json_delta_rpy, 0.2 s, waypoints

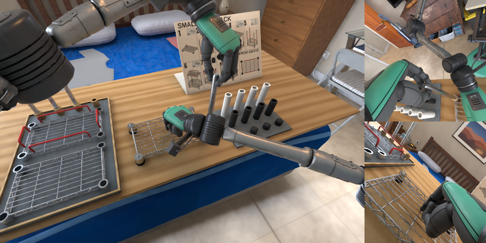R 524 98 233, 28 28 -92, 64 66 40, 0, tips 21 44 80, 17 51 125, 6 44 74, -10 40 66, -22 38 60. L 521 -36 445, 1 -1 -100, 56 83 0, 8, tips 15 -36 125, 24 -61 126, 6 -56 125, -10 -43 56, -22 -42 51. Base. Head 6 39. Camera 141 7 685, 68 8 -73, 10 -100 -1

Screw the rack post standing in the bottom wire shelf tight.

{"right": {"position": {"x": 0.1, "y": -1.7, "z": -16.4}, "rotation": {"roll": -1.2, "pitch": 1.0, "yaw": -0.2}, "thumb": {"thumb_x": 0.3, "thumb_y": 0.0, "thumb_z": 0.2}, "index": {"index_x": 0.1, "index_y": 0.4, "index_z": -0.2}, "middle": {"middle_x": -0.1, "middle_y": -0.1, "middle_z": 0.5}, "ring": {"ring_x": 0.0, "ring_y": 0.0, "ring_z": -0.1}, "little": {"little_x": 0.0, "little_y": 0.0, "little_z": -0.1}}, "left": {"position": {"x": 0.5, "y": 0.3, "z": -0.6}, "rotation": {"roll": 0.2, "pitch": 0.6, "yaw": 7.2}, "grip": 0.10, "thumb": {"thumb_x": 0.1, "thumb_y": 1.0, "thumb_z": 0.0}, "index": {"index_x": 0.1, "index_y": -0.6, "index_z": -0.1}, "middle": {"middle_x": 0.0, "middle_y": -0.6, "middle_z": 0.0}, "ring": {"ring_x": 0.0, "ring_y": 1.2, "ring_z": 0.2}, "little": {"little_x": 0.6, "little_y": 0.7, "little_z": 0.3}}, "base": {"forward": 0.0, "left": -0.3, "turn_left": 0.0}}
